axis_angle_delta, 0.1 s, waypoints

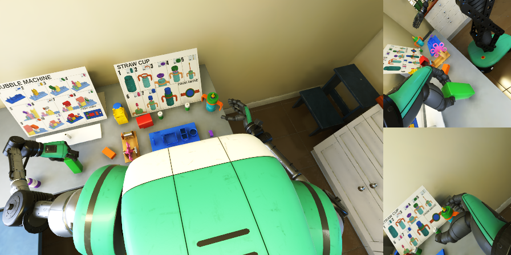R 519 -102 983, 32 92 -24, 94 -33 -1, 81, tips 15 -1 124, 21 95 125, 4 95 125, -13 95 122, -27 93 108. L 231 614 906, 4 3 -100, -29 96 1, 33, tips 16 -22 124, 24 -71 125, 7 -71 125, -10 -43 56, -22 -42 51. Base. Camera -17 25 1849, 44 4 -90, 9 -100 0

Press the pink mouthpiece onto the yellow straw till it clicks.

right position: 0.0 0.0 0.1; rotation: -0.97 0.15 -0.18 0.3; gripper: 8.1; thumb: 0.0 0.0 0.0; index: 0.0 0.0 0.0; middle: 0.0 0.0 0.0; ring: 0.0 0.0 0.0; little: -0.1 0.3 -0.1
left position: 0.6 0.1 -0.2; rotation: -0.23 0.97 -0.01 3.7; gripper: 1.9; thumb: 0.2 -2.9 -0.9; index: -0.2 1.4 -0.4; middle: -0.1 1.4 -0.5; ring: 0.0 0.0 0.0; little: 0.0 0.0 0.1
base: 0.0 0.0 0.0
